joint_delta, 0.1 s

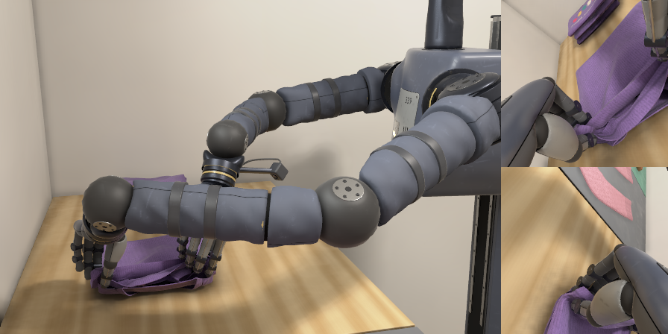R joints 82 -8 -89 70 74 -53 -16, 517 229 838, 29 -7 -95, 0 100 -7, 2, tips 15 34 125, 22 52 126, 3 50 127, -12 47 122, -28 49 109. L joints 65 37 -51 52 107 -72 -80, 679 256 841, 21 -20 -96, -20 95 -25, 2, tips 13 -33 124, 21 -49 125, 2 -49 126, -13 -47 122, -28 -49 109. Torso joints 590. Base. Camera 466 1143 1226, -3 -97 -23, -100 3 -2

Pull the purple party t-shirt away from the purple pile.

R498494498493500497498498t502519494i498490496m501492496r500500500l500501500 L495500503497502501494498t506465484i497520490m503511494r500500500l500499500 B500500500
